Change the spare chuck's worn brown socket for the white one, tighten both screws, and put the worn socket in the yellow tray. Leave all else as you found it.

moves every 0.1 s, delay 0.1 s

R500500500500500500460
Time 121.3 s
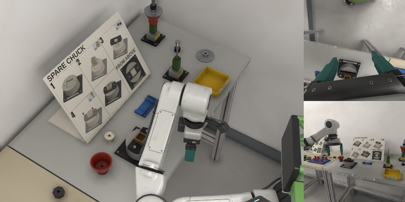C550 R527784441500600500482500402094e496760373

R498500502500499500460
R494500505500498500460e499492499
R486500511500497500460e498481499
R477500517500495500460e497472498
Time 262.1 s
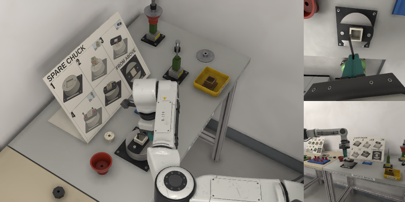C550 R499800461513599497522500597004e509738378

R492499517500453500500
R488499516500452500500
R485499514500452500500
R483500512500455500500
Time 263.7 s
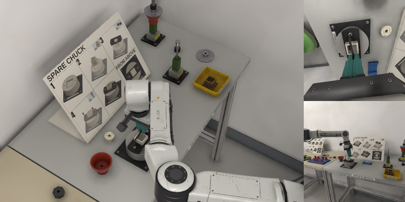C550 R489804472507599512413500549004e510739383

hold
R500501500
R500501500
R499501500500497500500
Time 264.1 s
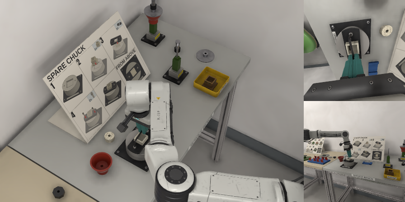C550 R489804472507599512413500549004e510739383

R499501501500496500500
R501502499500502500500
R504502498500508499500
R503502499500504499500
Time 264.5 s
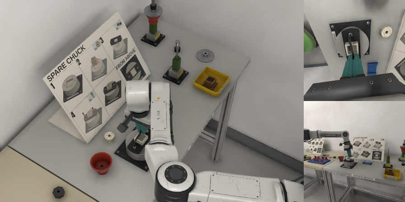C550 R489805472506599512412500548004e510739383

R500501500500497500500
R499501501
R500501500
hold
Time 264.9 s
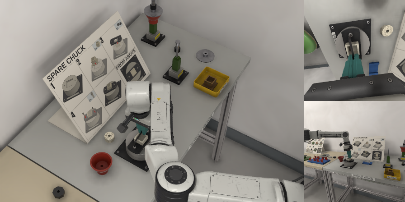C550 R489805472506599512413500550004e510739383

hold
R504500497500507499500
R507500494500515499500
R510500491500522500500
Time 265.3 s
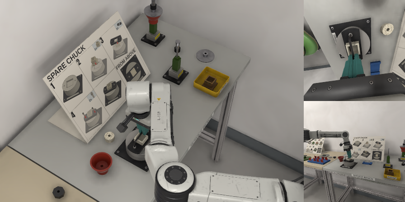C550 R490805471507599511417500556004e510739382

R511500489499527500500
R511500486499530499500
R510500485499530499500
R508500483499531499500
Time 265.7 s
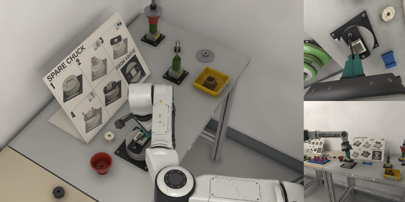C550 R494805467511599508444499583004e509740380

R507500482499531499500
R505500482499531499500
R503500481499531499500
R500500481498531500500
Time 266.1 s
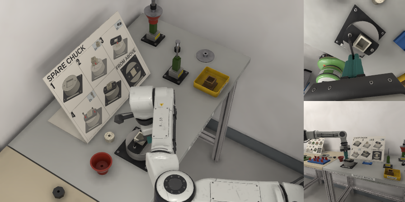C550 R496805462513599504484498599004e509740376

R498500480498531500500
R496500480498531500500
R494500480498531500500
R493500483498527500500
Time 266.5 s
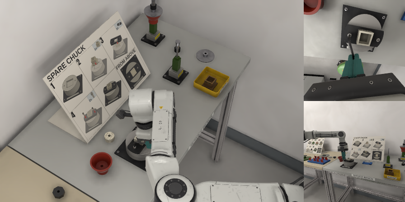C550 R496805455513599498527498596004e509740374

R493500485498522501500
R494500489498513501500
R495500492498506501500
hold
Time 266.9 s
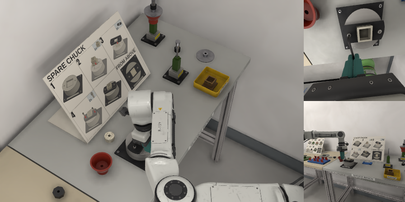C550 R495805452513599495549498587005e509740372

hold
R498500497498496501500
R499501501498491501500
R501501504499489501500
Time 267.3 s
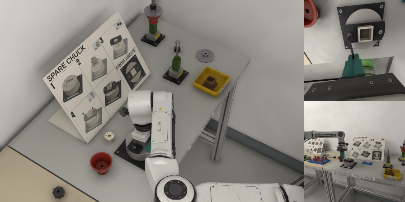C550 R495805452513599495546499589004e509739373

R502501506500487500515
R501501504500491500500
hold
hold
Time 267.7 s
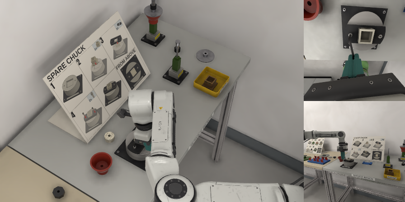C550 R496805454513599496534499594004e509739373

hold
hold
hold
R501500501504500502500
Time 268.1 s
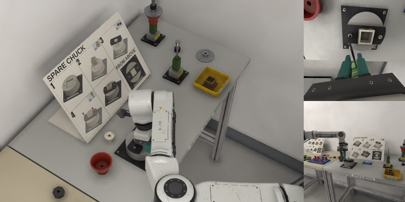C550 R496806454513599496533500594019e509739374

R501500500509500504500e500508478
R500501499516500505500
R500500500522500505500
R500498500524500502500
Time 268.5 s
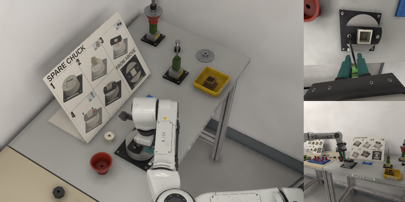C550 R496806454507599513534485593019e509743365

R499496500525501497500
R497496500525502495500
R497497499525502495500
R498498499525502495500
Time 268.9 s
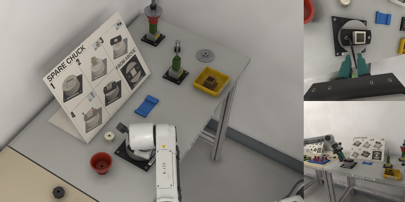C550 R495805454512588547534452581019e514755347

R498499499525501495500
R497499500525501495500
R497500501523502495500
R498501501519502496500
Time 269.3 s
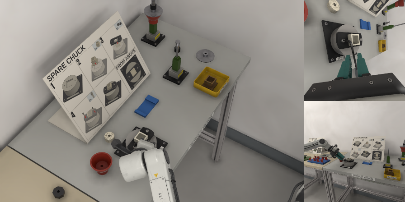C550 R494804454519564575530424557019e523773336

R500501501514501497500
R500500500507500498500
R500499500502500499500
R500499500
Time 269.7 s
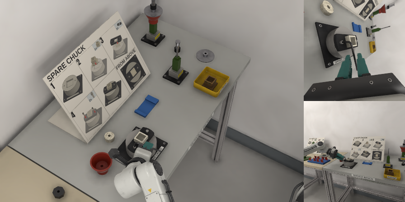C550 R493805454522550584528414543019e528784334

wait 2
R501501502501500500500
R501502503503499499500
R501502504503499498500
R501502504503499499500
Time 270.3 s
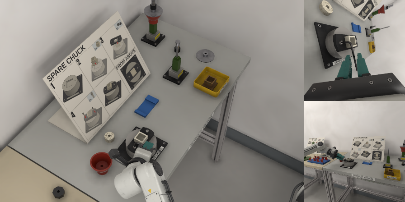C550 R494805455522548585527413542019e529785335

hold
R501500501
hold
R500499500500500500481
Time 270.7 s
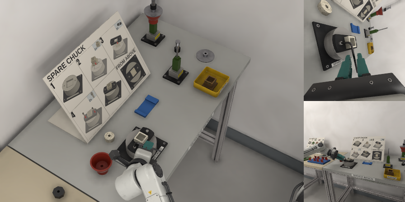C550 R494806456522545586526412540019e530787335

hold
R500500500
hold
hold
hold
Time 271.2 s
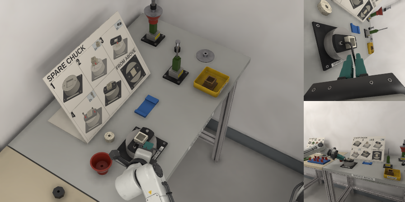C550 R494806456522545586526412540008e530787335

hold
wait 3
R501496500
R501492500
R501485501500501501500
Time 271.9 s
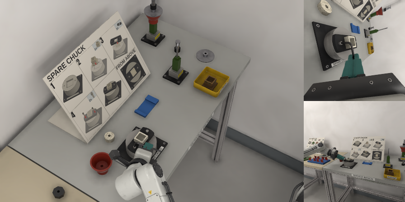C550 R494805456522545586526412540004e530787335

R502482504499502504500
R506492517496505516500e489488509
R509505530493509529500e485487518
R509512537491512535500
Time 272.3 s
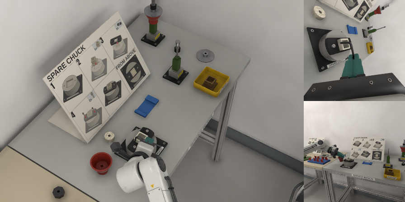C550 R495800459520550584536416541004e527782336

R506513537489514537500
R504514537488516537500
R502512536486517536500
R499510535485518534500
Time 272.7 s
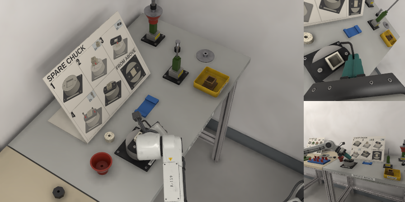C550 R498805475505568573580454537004e518774349

R498507534484520533500
R496505534482521532500
R495502535481521530500
R494498535480522529500
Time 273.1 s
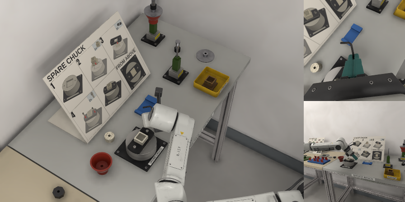C550 R498809490487582556599506515004e511761371

R493496535478522527500
R493496536477522525500
R495499534478520522500
R497509526483515516500
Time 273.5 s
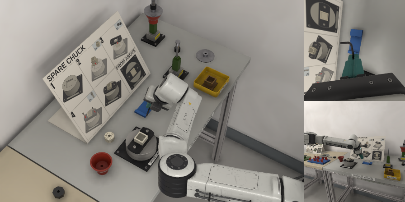C550 R495808505468587537587543475004e513745398

R498519517489510509500
R498527508495505504500
R500529502498502502500
R501525500
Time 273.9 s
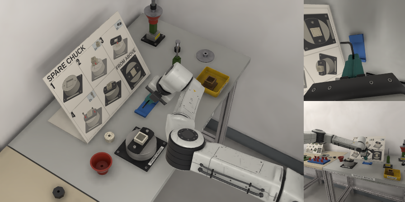C550 R494815513459587528573550453004e519745413

R500517500
R500508500
hold
R501500500
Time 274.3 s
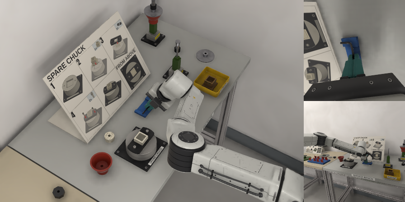C550 R494823514458587527572550452004e520750415

hold
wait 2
R500501500
R500503500
R500504500
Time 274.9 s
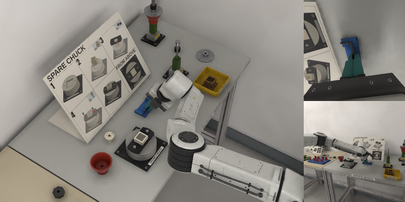C550 R494824514458587527572550453004e520750415

R500504500500500500510
R500502500500500500508
hold
hold
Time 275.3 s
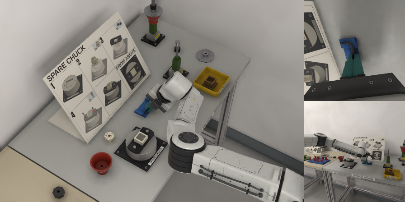C550 R494825514458587527572550452005e520751415

hold
R501501499
hold
hold
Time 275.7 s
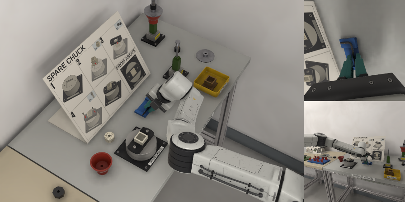C550 R494825513458587527572550452012e520751415

R500500500
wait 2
R503495498
R505489496
R508480495499500498500
R509474494497500496540
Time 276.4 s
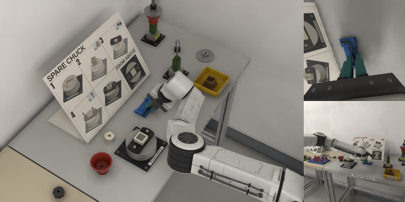C550 R495823513458587527572550452012e519749414

R510465494495500492540
R512459493492500487540
R512456493491500486540
R512460494492500487540
